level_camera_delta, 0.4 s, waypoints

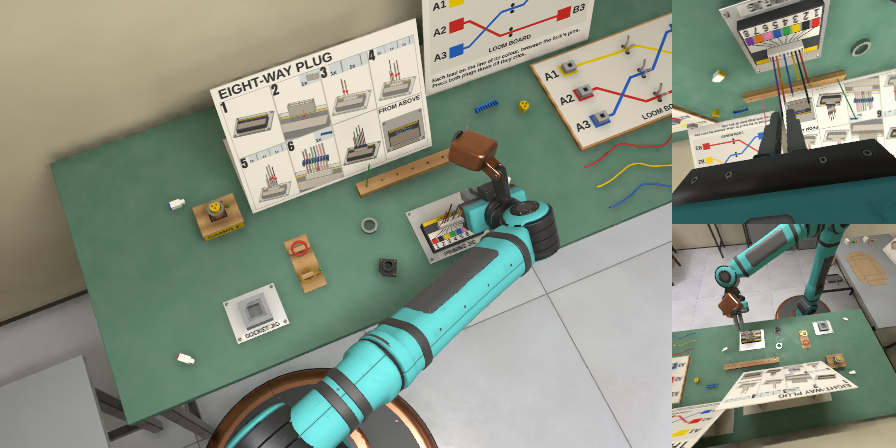R 259 1245 560, -27 73 63, -92 -1 -39, 9. Camera 1392, 0 93 37, 100 0 0

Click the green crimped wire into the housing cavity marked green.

R476483516500500500501
